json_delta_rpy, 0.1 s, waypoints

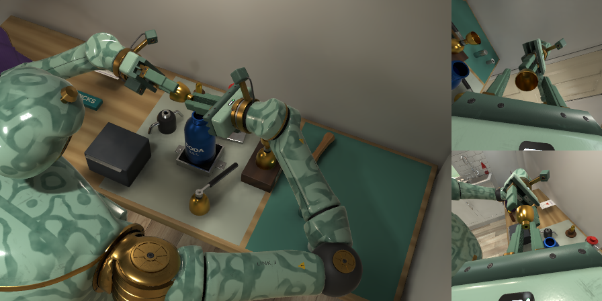R 465 -55 289, 1 94 -34, 100 -1 0, 15. L 467 -11 292, 1 -100 0, -50 0 87, 66. Base. Camera -157 -532 1188, 50 32 -81, 56 -83 2

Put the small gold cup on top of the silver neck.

{"right": {"position": {"x": -0.1, "y": 0.2, "z": 0.1}, "grip": 0.00}, "left": {"position": {"x": -0.3, "y": 0.0, "z": 0.2}, "grip": 0.31}, "base": {"forward": -0.2, "left": 0.3, "turn_left": 0.0}}
